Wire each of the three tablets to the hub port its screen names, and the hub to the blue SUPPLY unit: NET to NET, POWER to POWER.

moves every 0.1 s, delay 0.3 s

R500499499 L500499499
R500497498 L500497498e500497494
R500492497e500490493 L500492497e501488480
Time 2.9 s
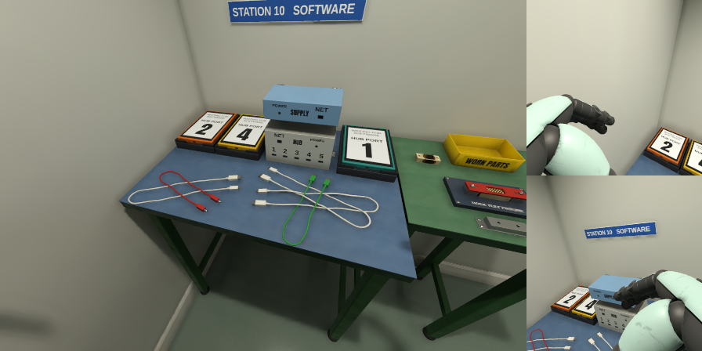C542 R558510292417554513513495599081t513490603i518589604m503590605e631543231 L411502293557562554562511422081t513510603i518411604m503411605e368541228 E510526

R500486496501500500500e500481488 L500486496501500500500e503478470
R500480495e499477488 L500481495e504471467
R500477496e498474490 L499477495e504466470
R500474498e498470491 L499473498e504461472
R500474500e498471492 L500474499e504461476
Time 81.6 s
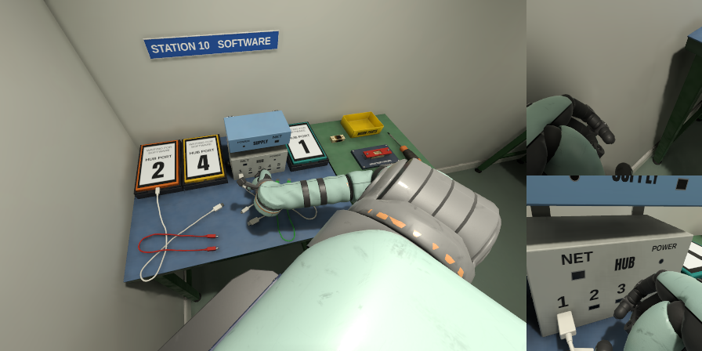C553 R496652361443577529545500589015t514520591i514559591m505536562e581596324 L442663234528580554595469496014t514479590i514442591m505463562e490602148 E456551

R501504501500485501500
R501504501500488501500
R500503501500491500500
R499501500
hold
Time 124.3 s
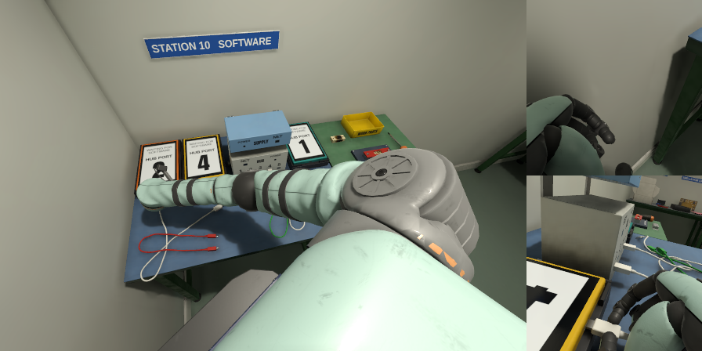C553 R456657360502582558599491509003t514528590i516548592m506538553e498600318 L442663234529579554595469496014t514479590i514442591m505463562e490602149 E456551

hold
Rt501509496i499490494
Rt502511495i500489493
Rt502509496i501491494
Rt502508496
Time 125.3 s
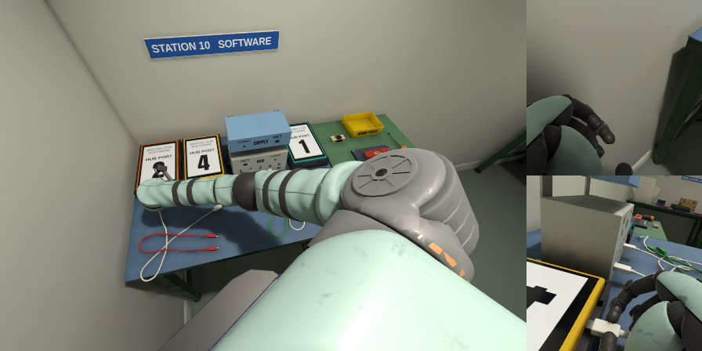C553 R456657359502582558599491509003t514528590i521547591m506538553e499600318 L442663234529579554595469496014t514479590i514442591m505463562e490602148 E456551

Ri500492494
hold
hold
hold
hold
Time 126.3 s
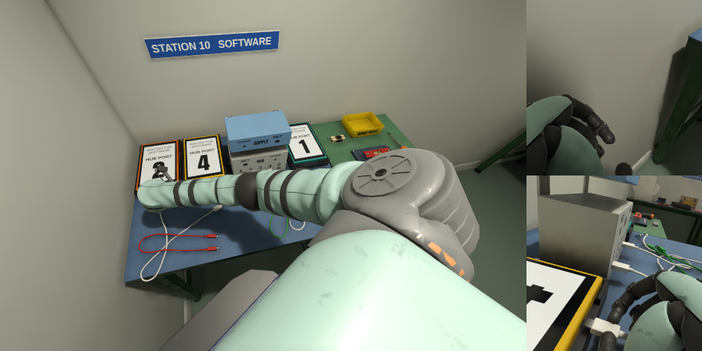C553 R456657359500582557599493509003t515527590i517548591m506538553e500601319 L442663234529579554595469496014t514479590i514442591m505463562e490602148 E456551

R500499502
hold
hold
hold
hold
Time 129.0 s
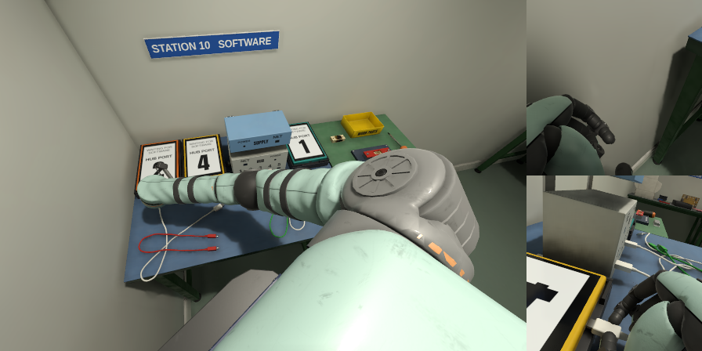C553 R456657360501584554599493510003t514528590i516548592m506538553e499600319 L442663234529579554595469496014t514479590i514442591m505463562e490602148 E456551

R500499503499500502500t504521487i502481485m500500501
R500499504t504523484i504479482
R499499506t505526482i505477480
R499499507t506526481i506476478
R499499506
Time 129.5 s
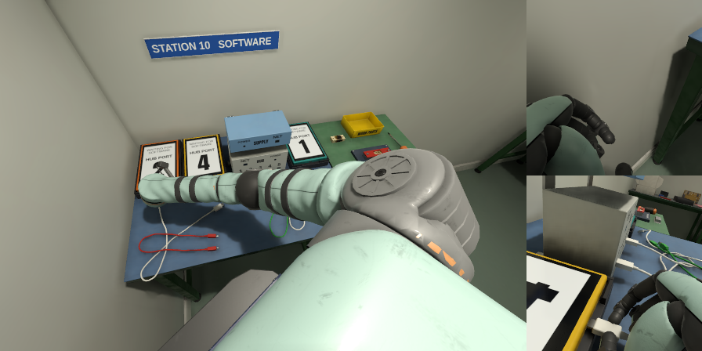C553 R456657360499584554599496509003t514528590i516548592m506538553e500600320 L442663234529579554595469496014t514479590i514442591m505463562e490602149 E456551

Rt507526480
hold
hold
R500498505498500501500
R500497506496500502500
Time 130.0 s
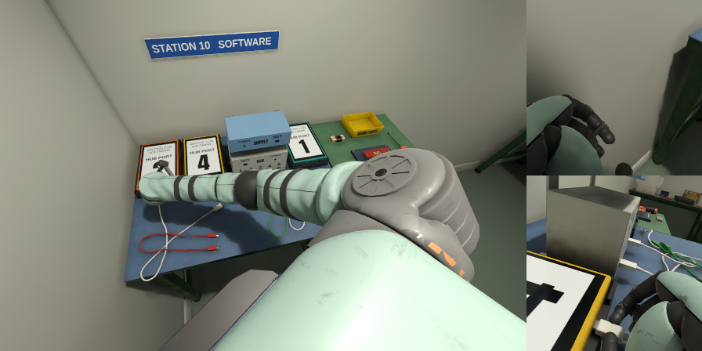C553 R455657362499584553599496510002t513528590i515549592m506538553e499600319 L442663234529579554595469496014t514479590i514442591m505463562e490602149 E456551

R499497507497500502500
R499498508
hold
hold
hold
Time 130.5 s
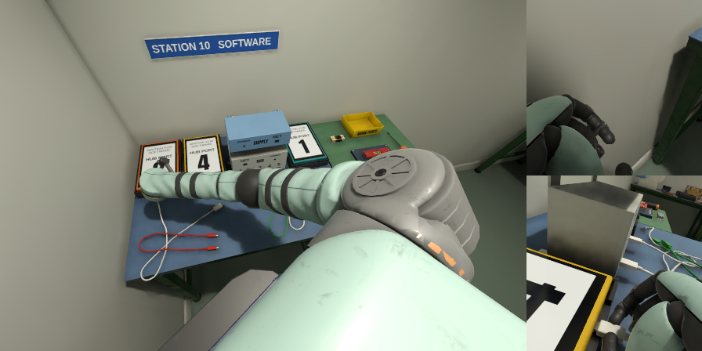C553 R455657363497586550600499509002t512529590i515549592m506538553e500600321 L442663234529579554595469496014t514479590i514442591m505463562e490602149 E456551

R500500502t506521487i505479484
R501500501t502508496i502492495
Rt500499500i500501500
Rt500498500
R500499501t500497500i499502500
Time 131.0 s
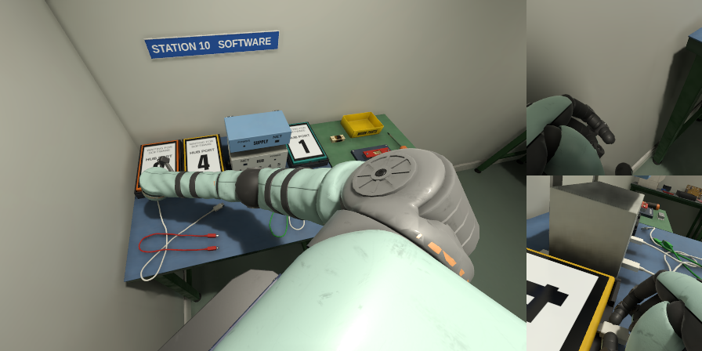C553 R455657362496586550600499510002t513528590i516549592m506538553e500600320 L442663234529579554595469496014t514479590i514442591m505463562e490602149 E456551

R500499499501499500500t500497500i499503500
R502499494504496501500t500495500i499506500m500500501
R503499489507493502500t501497500i499505499m500499504
R505500487508491502500t502499500i500502499m500498506e519509505
R505500487508491502500m500499506
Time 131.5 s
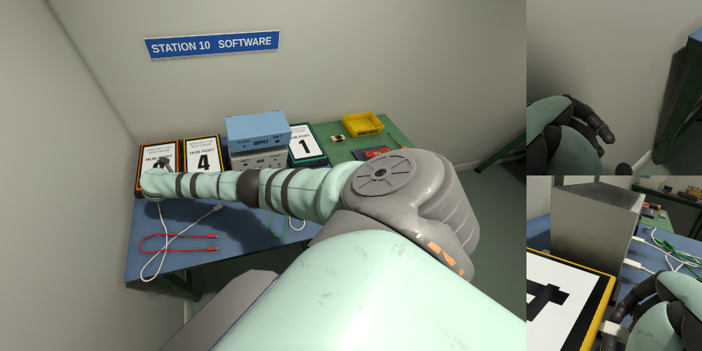C553 R455657361495585552599499512009t512524590i515553592m506538553e502601320 L442663234529579554595469496014t514479590i514442591m505463562e490602148 E456551

R502501492m500500505
R501501497501499501500
R500500499
Rm500500501
hold
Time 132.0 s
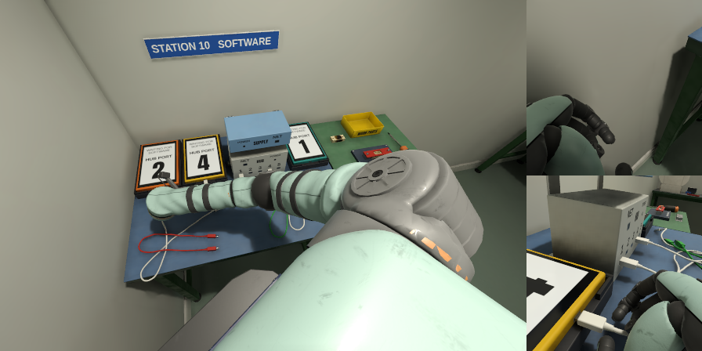C553 R456658357485579560597500523010t514523590i515555591m506537561e509605321 L442663234529579554595469496014t514479590i514442591m505463562e490602148 E456551

hold
R501498500t500505500i500495500
R502497501
Ri500495500
Ri501495500
Ri500495500
Rt500501500i500495500
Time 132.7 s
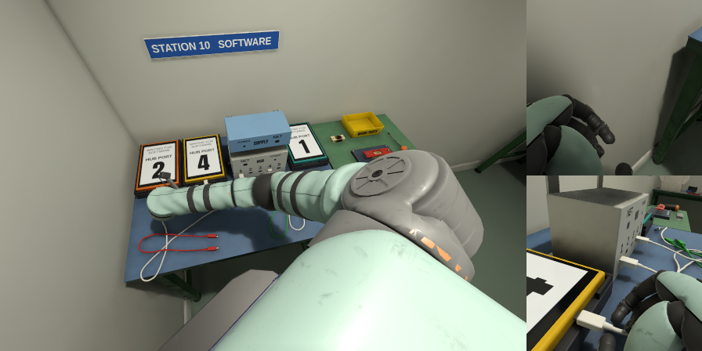C553 R456658357485579560597500523004t514527590i515551592m506537562e509605322 L442663234529579554595469496014t514479590i514442591m505463562e490602148 E456551

R500498501t500503500i500495500
R499498502t500504500i500500499
R499498503t500504500i500501500
R498499505t501502499i501496498
R498499506t502507496i502489495m500500498
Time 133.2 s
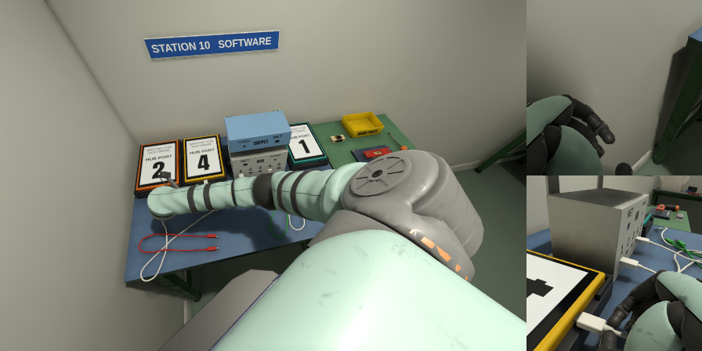C553 R456657357485579560597500523000t514530590i516545592m506537562e509605322 L442663234529579554595469496014t514479590i514442591m505463562e490602148 E456551

R498499507t502512492i503485491m500500497
R497499509t502513492i503485491
R497499509m500500497
hold
R498499507m500500497
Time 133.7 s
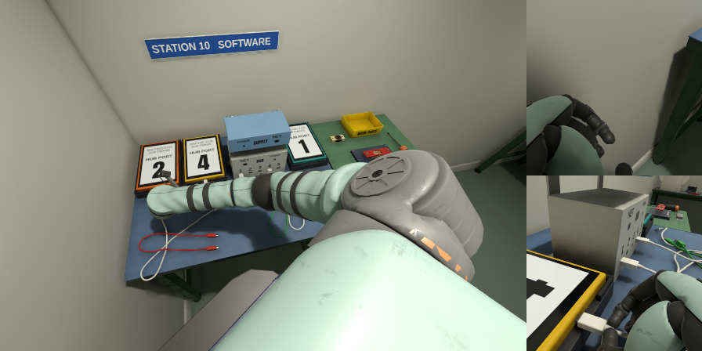C553 R456657359485579560597500523000t514532590i516545591m506537560e508605322 L442663234528579554595469496014t514479590i514442591m505463562e490602149 E456551

hold
hold
R499499504t502511493i502487493m500500499
R500499501t501503498i501497497m500500502
R500500500t500494501i499509500m499500505
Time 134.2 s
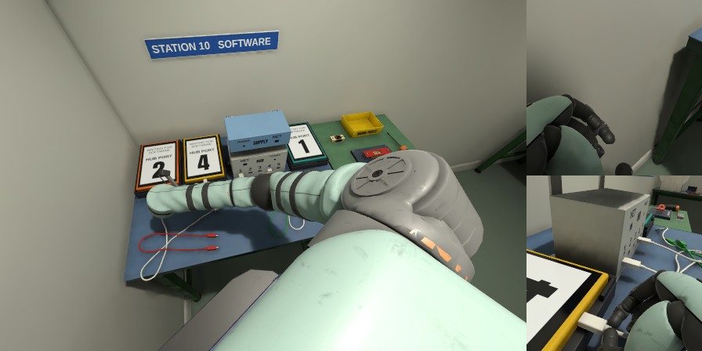C553 R455657359486579560597500523000t514532590i516545591m506537556e508605322 L442663234528579554595469496014t514479590i514442591m505463562e490602149 E456551

Rt500490500i498513500
Rt500488501i498514501m500500504
R501497499i499507500
R502491495t500498500
R502484491i500499500m500500501
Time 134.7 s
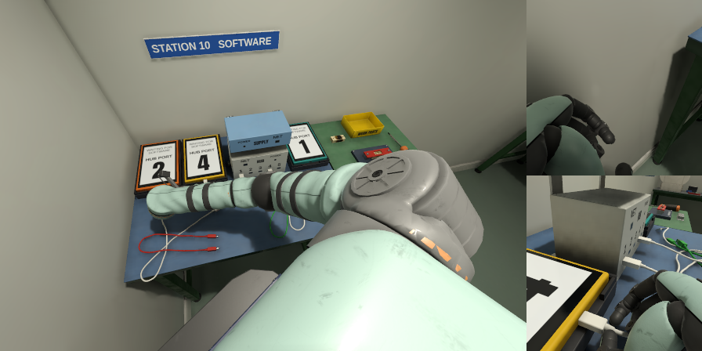C553 R456658358485579560597500523008t514525590i515554591m505537560e509605321 L442663234529579553595469496014t514479590i514442591m505463562e490602148 E456551

R502476490
R502472490e495466532
R502473493e490458533
R503476497e491463524
R502485499
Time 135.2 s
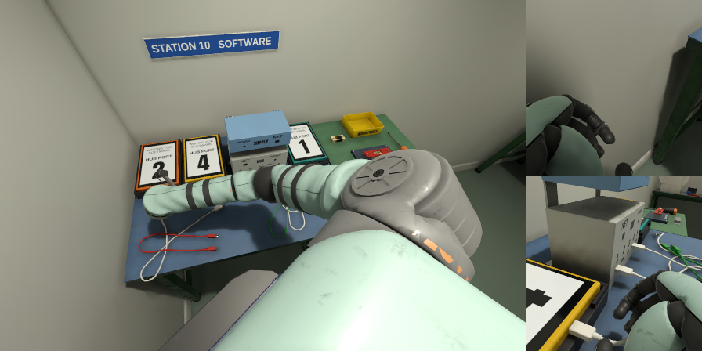C553 R456650354485579560597501524014t514521591i514558591m505536562e509596331 L442663234529579554595469496014t514479590i514442591m505463562e490602148 E456551

R501493500
hold
hold
R500499500
R499498500501499501500
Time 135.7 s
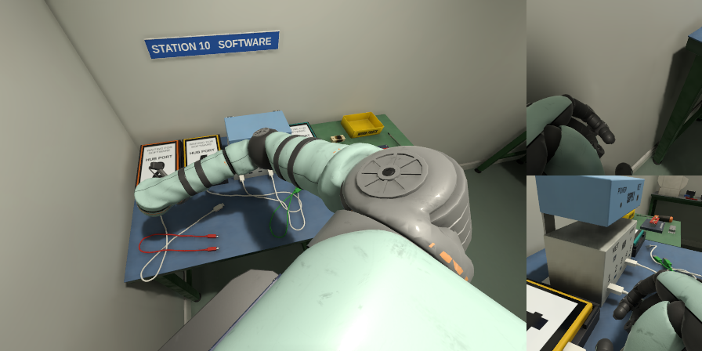C553 R457642353485579560597500524014t514521591i514558591m505536562e506587337 L442663234529579554595469496014t514479590i514442591m505463562e490602148 E456551

R496497502504498503500
R492495504507496507500
R487491505510494512500
R482486505514492518500e508508499
R479481506517490522500e511510499
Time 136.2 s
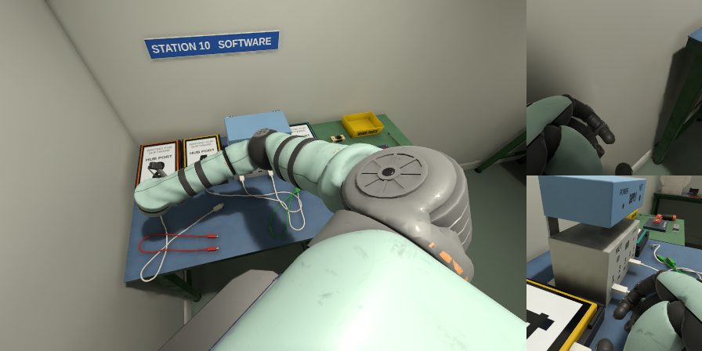C553 R455641354479574564596504527014t514521591i514558591m505536562e507588337 L442663234529579554595469496014t514479590i514442591m505463562e490602148 E456551

R477475506519489526500e514513498
R477469506520488530500
R480463506522486531500
R484459505523484531500e525514498
R489456502524482531500e529515497
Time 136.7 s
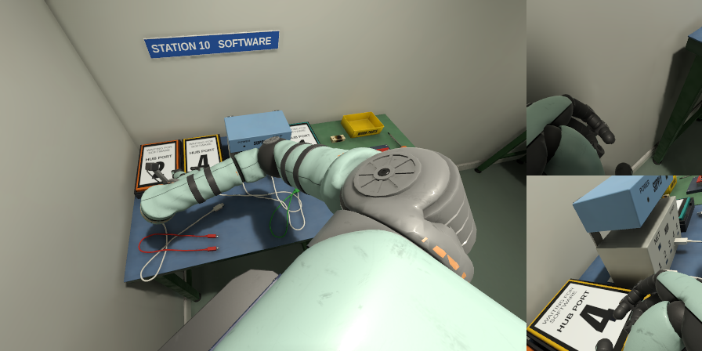C553 R441628358441533574581532550014t514521591i514558591m505536562e514594336 L442663234529579554595469496014t514479590i514442591m505463562e490602148 E456551

R494456497524479529500e533514498
R499459490524475525500e536512498
R502464480524471520500e538509498
R504471470523468515500e539507497
R507482461521465509500e541506495
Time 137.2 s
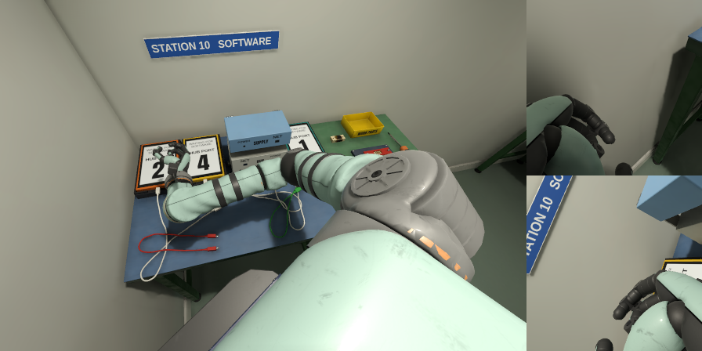C553 R435603357418466546534535587014t514521591i514558591m505536563e530601335 L442662234529579554595469496014t514479590i514442591m505463562e490602148 E456551

R510494453519463502500e542504494
R512506448517462494500e540501494
R512518446516464487500e537498494
R513527447516467480500e532496495
R513532453517472475500e527494497
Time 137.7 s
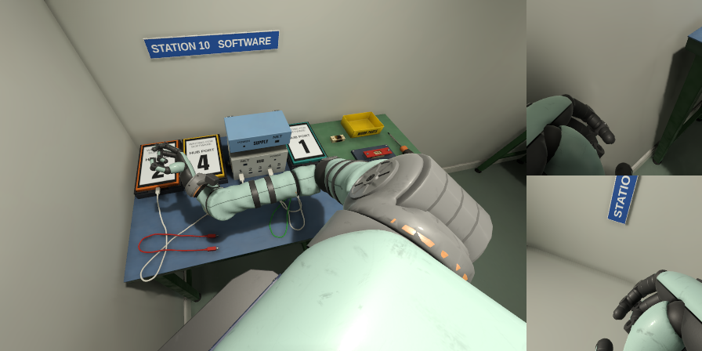C553 R438594335416450480474505596014t514521591i514558591m505536563e547604332 L442663234529579554595469496014t514479590i514442591m505463562e490602148 E456551

R512534464519478473500e520494499
R510533478521486472500e513493501
R508530494523495472500e509494502
R506523510524503475500e505495503
R505515526525510480500e503497503
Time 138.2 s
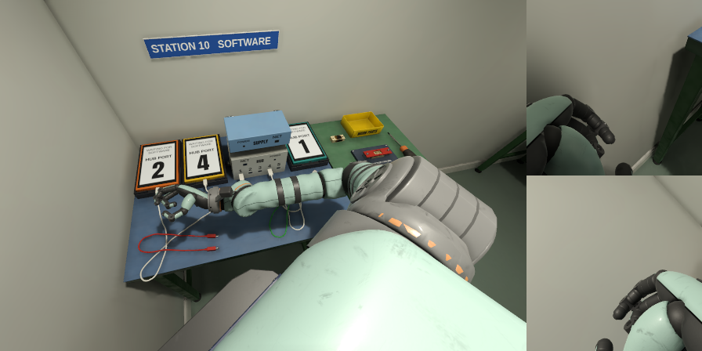C553 R445615308430506429429502570014t514521591i514558591m505536563e564603329 L442663234529580554595469496014t514479590i514442591m505463562e490602148 E456551

R505504537524516484500e502497502
R506494544523521488500e501498501
R508485548522524493500e501499500
R511478547520525498500e501500500
R513472543518525501500e501501499
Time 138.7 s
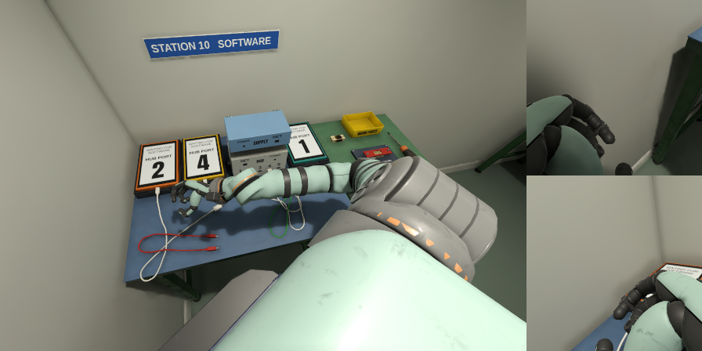C553 R449622324429558460446491584014t514521591i514558591m505536563e566601330 L442663234529580554595469496014t514479590i514442591m505463562e490602148 E456551

R514469537516523504500e500501499
R514470530514520505500e500501499
R513473523512517505500e499502499
R511476516509513505500e499502499
R508483511506509504500e500501499
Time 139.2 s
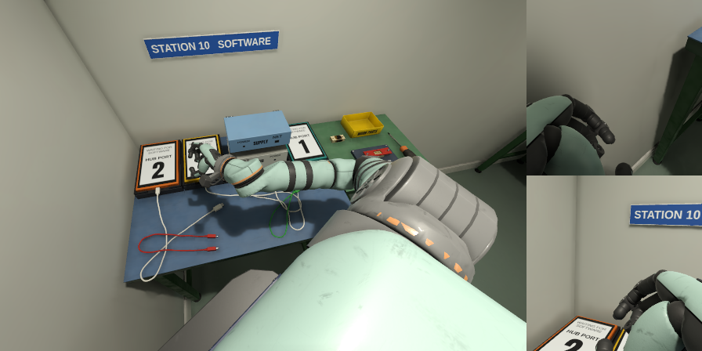C553 R456609347422562510483464592014t514521591i514558591m505536563e567600330 L442663234529580554595469496014t514479590i514442591m505463562e490602148 E456551

R505490506504505503500e500501499
R502495502
R500498500500501500500
hold
hold
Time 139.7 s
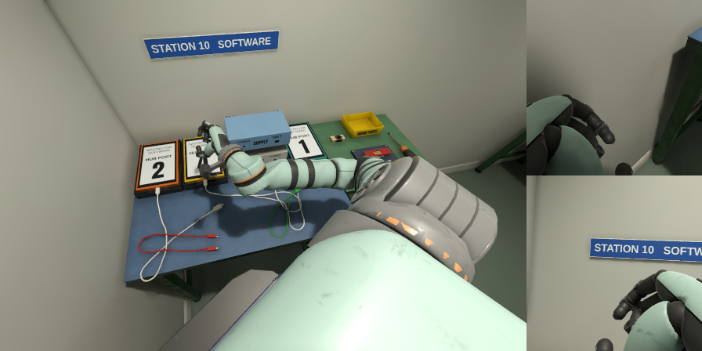C553 R461600355421553532503452587014t514521591i514558591m505536563e567600330 L442662234529580554595469496014t514479590i514442591m505463562e490602148 E456551

R499499500
hold
R498499500
hold
hold
hold
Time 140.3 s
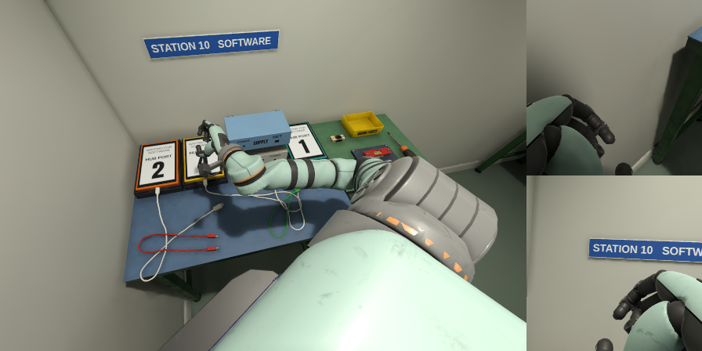C553 R460600355422553532503452588014t514521591i514558591m505536563e566600330 L442662234528580554595469496014t514479590i514442591m505463562e490602148 E456551

B499497497
B497490490
R501499500 B494481481
B491473472
B489465464
B487458457
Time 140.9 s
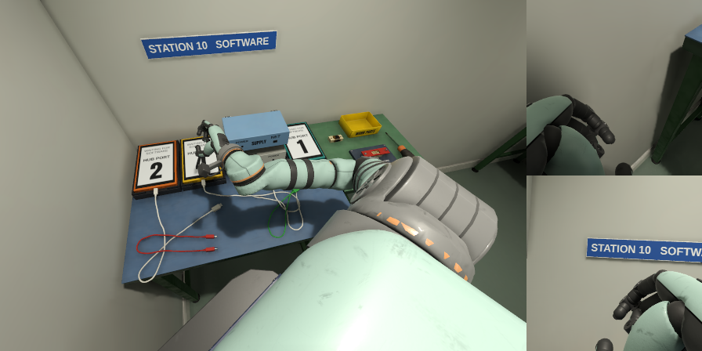C553 R461600356422554532503452587014t514521591i514558591m505536563e570600331 L443663234529579554595468496014t514479590i514442591m505463562e492602150 E456551

B484453451
B482447445
B480443440
B479440437
B478438435
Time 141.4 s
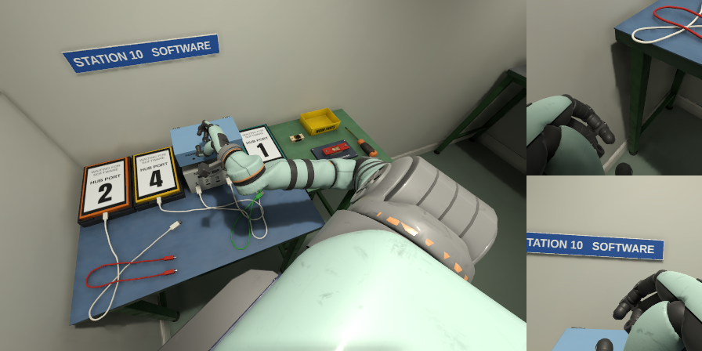C553 R461600355422554532503452588014t514521591i514558591m505536563e572600330 L442663234529579553595468496014t514479590i514442591m505463562e492602150 E456551

B477437433
B477436433
B478437434
B479440437
B480443440
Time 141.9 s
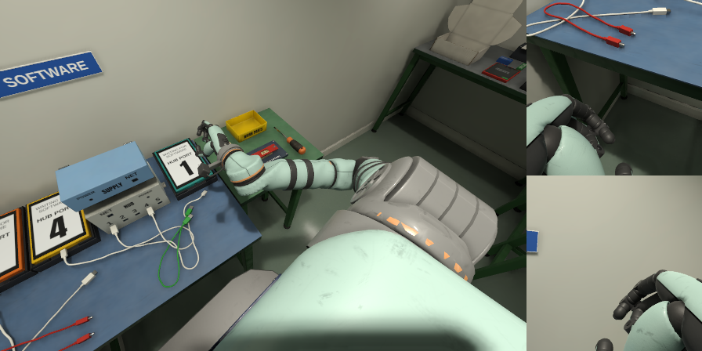C553 R460600355422553532503452588014t514521591i514558591m505536563e567600329 L442662234529580553595469496014t514479590i514442591m505463562e490602148 E456551

B481447444
B483452450
B486458457
B489465463
B492472471
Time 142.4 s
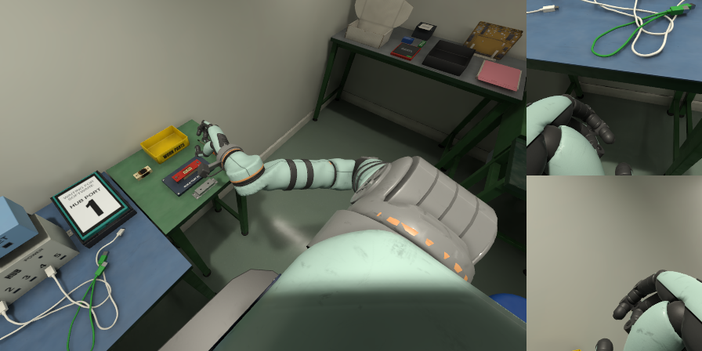C553 R460600355422553532503452588014t514521591i514558591m505536563e570600329 L441662233528580553595469496014t514479590i514442591m505463562e490602149 E456551

B494480480
B496488488
hold
hold
hold
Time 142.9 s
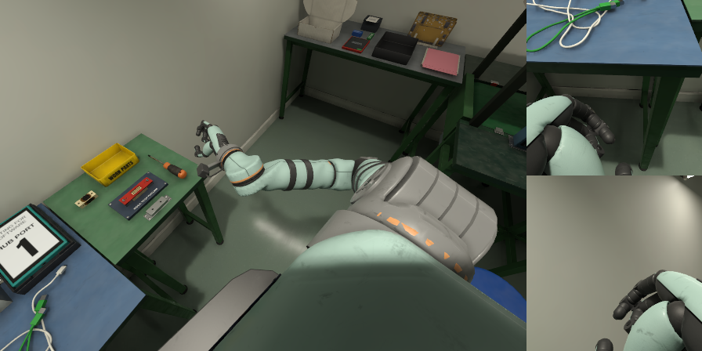C553 R460600355422553532503452588014t514521591i514558591m505536563e565601329 L441662233528580553595469496014t514479590i514442591m505463562e488602147 E456551

hold
hold
hold
hold
hold
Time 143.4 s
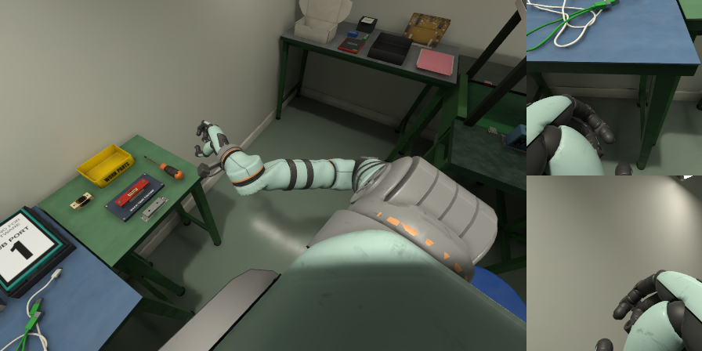C553 R460600355422553532503452588014t514521591i514558591m505536563e567600330 L442663234529579554595469496014t514479590i514442591m505463562e490602149 E456551

hold
E503500
E516499
E540496
E569493
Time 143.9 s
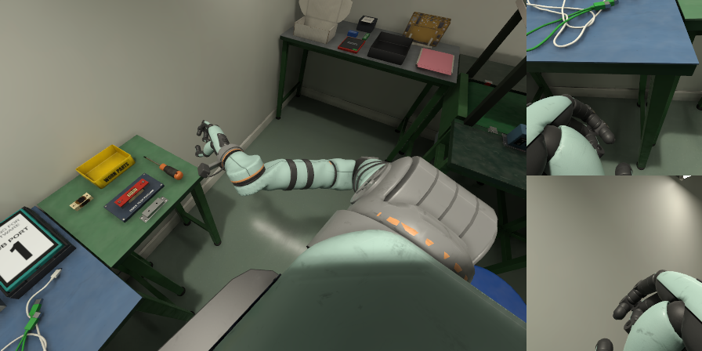C553 R460600355422553532503452588014t514521591i514558591m505536563e566600330 L442662234528580554595469496014t514479590i514442591m505463562e490602148 E456551

E598490
E622488
E642486
E655485
E662484
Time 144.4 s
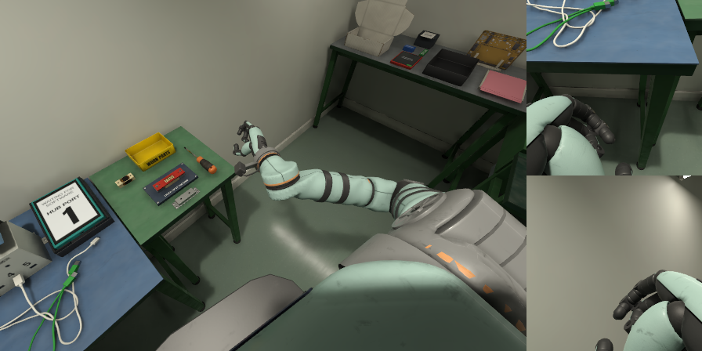C552 R501600361436553555531452582014t514521591i514558591m505536563e593601304 L445663252544580542589469466014t514479590i514442591m505463562e463602156 E475550

E660484
E651485
E635487
E613489
E586491
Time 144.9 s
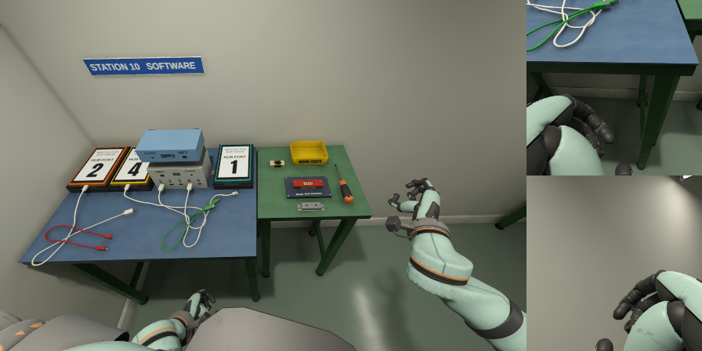C547 R597601316500553585582452530014t514521591i514558591m505536563e614602209 L478664287560580494532469411014t514479590i514442591m505463562e417604210 E524545

E555494
hold
hold
hold
hold
